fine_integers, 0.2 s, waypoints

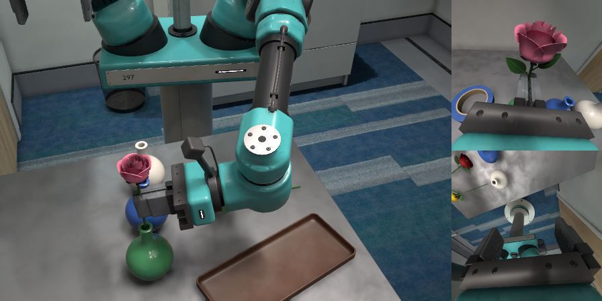R 543 -230 355, 0 0 -100, 0 -100 0, 94. L 809 -105 160, 1 -99 -14, -100 0 -7, 3. Camera 1333 -50 700, -76 10 -65, 13 99 1
54291,-23022,35485,-31415,-2,4,9400,80911,-10489,15963,12852,-13589,11925,266

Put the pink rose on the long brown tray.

54295,-23020,35488,-31416,-2,2,9400,81315,-10315,19707,12901,-12947,11615,13
